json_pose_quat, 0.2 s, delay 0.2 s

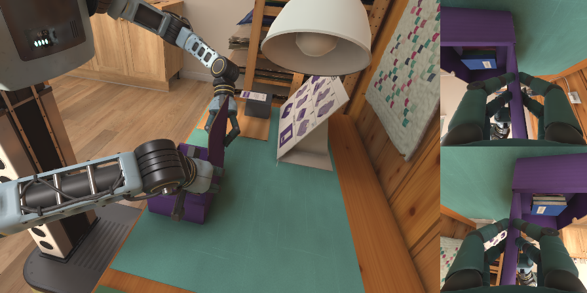R 502 -79 838, 18 69 -70, -98 13 -12, 0, tips 18 -11 129, 19 5 128, -19 9 129, -19 -11 129. L 503 77 838, 16 -70 -70, 99 11 12, 0, tips 19 11 128, 19 -4 126, -19 -8 128, -19 11 128. Base. Camera 601 -494 1246, -14 79 -59, 97 22 7
{"right": {"position": [0.502, -0.079, 0.838], "rotation": [0.327, -0.624, 0.678, 0.212], "gripper": 0.000, "thumb": [0.018, -0.011, 0.129], "index": [0.019, 0.005, 0.128], "middle": [-0.019, 0.009, 0.129], "ring": [-0.019, -0.011, 0.129]}, "left": {"position": [0.503, 0.077, 0.838], "rotation": [0.323, 0.632, 0.671, -0.216], "gripper": 0.000, "thumb": [0.019, 0.011, 0.128], "index": [0.019, -0.004, 0.126], "middle": [-0.019, -0.008, 0.128], "ring": [-0.019, 0.011, 0.128]}, "base": [0.000, 0.000, 0.000]}

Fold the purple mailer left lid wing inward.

{"right": {"position": [0.502, -0.096, 0.846], "rotation": [0.324, -0.627, 0.681, 0.195], "gripper": 0.002, "thumb": [0.018, -0.013, 0.129], "index": [0.019, 0.007, 0.128], "middle": [-0.019, 0.011, 0.129], "ring": [-0.019, -0.013, 0.129]}, "left": {"position": [0.503, 0.089, 0.843], "rotation": [0.322, 0.632, 0.674, -0.204], "gripper": 0.002, "thumb": [0.019, 0.014, 0.128], "index": [0.019, -0.006, 0.126], "middle": [-0.019, -0.010, 0.128], "ring": [-0.019, 0.013, 0.128]}}
